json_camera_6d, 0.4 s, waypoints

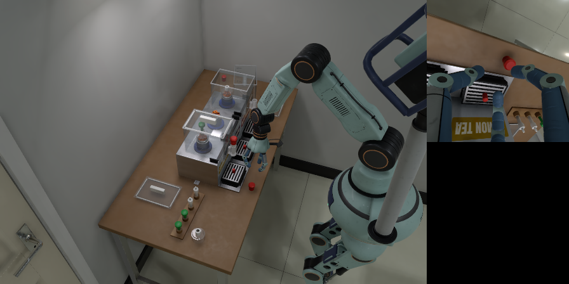R 190 101 1627, -3 83 56, -51 47 -72, 46, tips 0 -31 147, 26 15 147, -26 16 146. Base. Camera 2078, -2 -69 -72
{"arm": {"position": [0.190, 0.101, 1.627], "rotation": [0.859, 0.309, -0.409, -0.511, 0.465, -0.722], "gripper": 0.046, "thumb": [0.000, -0.031, 0.147], "index": [0.026, 0.015, 0.147], "middle": [-0.026, 0.016, 0.146]}, "base": [0.000, 0.000, 0.000]}

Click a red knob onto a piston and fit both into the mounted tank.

{"arm": {"position": [0.174, 0.158, 1.620], "rotation": [0.982, 0.120, -0.145, -0.186, 0.493, -0.850], "gripper": 0.046, "thumb": [0.000, -0.031, 0.147], "index": [0.027, 0.015, 0.147], "middle": [-0.027, 0.016, 0.146]}, "base": [0.000, 0.000, 0.000]}
